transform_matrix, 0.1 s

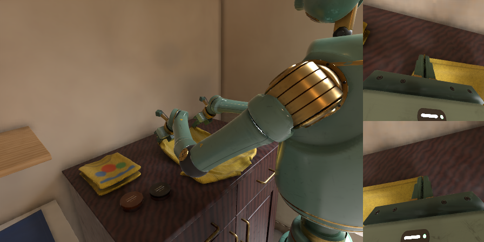R 669 -117 61, 74 3 -68, 4 -100 0, 3. L 670 129 61, 74 -3 -68, -4 -100 0, 3. Base. Camera -78 666 487, 69 -63 -35, -69 -72 -6
right matrix: 0.675 0.044 0.737 0.669 0.028 -0.999 0.035 -0.117 0.738 -0.003 -0.675 0.061; gripper: 0.003
left matrix: 0.676 -0.038 0.736 0.670 -0.025 -0.999 -0.028 0.129 0.736 0.001 -0.677 0.061; gripper: 0.003
base: 0.000 0.000 0.000

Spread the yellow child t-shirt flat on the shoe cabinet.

right matrix: 0.676 0.001 0.737 0.688 -0.002 -1.000 0.003 -0.118 0.737 -0.003 -0.676 0.040
left matrix: 0.668 0.006 0.744 0.689 0.004 -1.000 0.004 0.130 0.744 0.000 -0.668 0.041; gripper: 0.002
